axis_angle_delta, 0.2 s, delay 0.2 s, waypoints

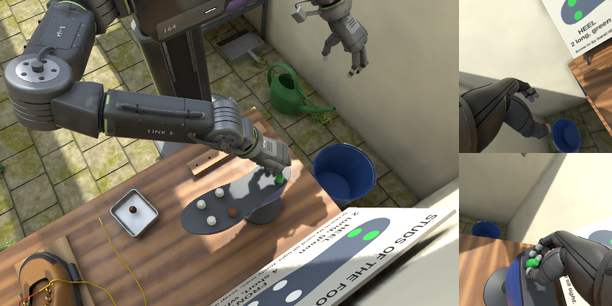R 540 -35 197, -1 -2 -100, 56 83 -2, 18, tips 11 24 103, 20 55 105, 5 53 104, -8 35 48, -18 33 43. L 450 207 286, 1 -1 -100, -95 -32 0, 53, tips 13 -7 104, 20 -72 106, 5 -72 105, -8 -34 55, -18 -33 50. Base. Camera 762 -246 864, -39 20 -90, 52 86 -4

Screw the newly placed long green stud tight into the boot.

right position: 0.1 -0.2 0.0; rotation: 0.02 0.01 1.00 51.0; gripper: 1.7; thumb: 0.2 0.0 0.0; index: -0.1 -0.4 0.0; middle: 0.0 -0.2 0.1; ring: 0.0 -0.1 0.8; little: 0.1 -0.1 0.6
left position: 0.0 0.0 0.0; rotation: 0.98 0.21 0.04 0.1; gripper: 5.3; thumb: 0.0 0.0 0.0; index: 0.0 0.0 0.0; middle: 0.0 0.0 0.0; ring: 0.0 0.0 -0.1; little: 0.0 0.0 0.0
base: 0.0 0.0 0.0
